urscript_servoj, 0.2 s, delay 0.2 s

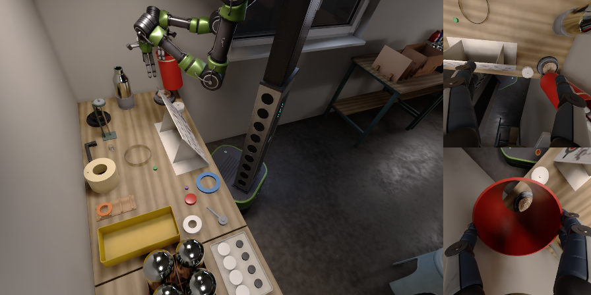R joints -32 37 59 -39 -111 -85, 585 19 320, -13 -4 -99, -25 97 -1, 126, tips 0 -74 145, 12 71 146, -12 71 147. L joints 19 2 124 31 -97 139, 474 296 389, 0 0 -100, 83 -56 0, 126, tips 0 75 145, 12 -74 147, -12 -74 147. Torso joints 798. Base. Camera -335 1091 1041, 27 -62 -74, -86 -50 11
servoj([-0.5521, 0.6499, 1.0269, -0.6850, -1.9434, -1.4899]) # right
rq_move(0) # right
set_thumb([0.000, -0.074, 0.145]) # right
set_index([0.012, 0.071, 0.146]) # right
set_middle([-0.012, 0.071, 0.147]) # right
servoj([0.3269, 0.0340, 2.1565, 0.5440, -1.7014, 2.4261]) # left
rq_move(0) # left
set_thumb([0.000, 0.075, 0.145]) # left
set_index([0.012, -0.074, 0.147]) # left
set_middle([-0.012, -0.074, 0.147]) # left
set_torso([0.798])
set_base([0.000, 0.000, 0.0000])

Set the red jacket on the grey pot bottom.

servoj([-0.5797, 0.6066, 1.0978, -0.6977, -1.8632, -1.5840]) # right
rq_move(27) # right
set_thumb([0.000, -0.026, 0.150]) # right
set_index([0.012, 0.027, 0.150]) # right
set_middle([-0.012, 0.029, 0.151]) # right
servoj([0.3282, 0.0331, 2.1574, 0.5450, -1.7017, 2.4254]) # left
set_base([0.000, 0.000, -0.0002])
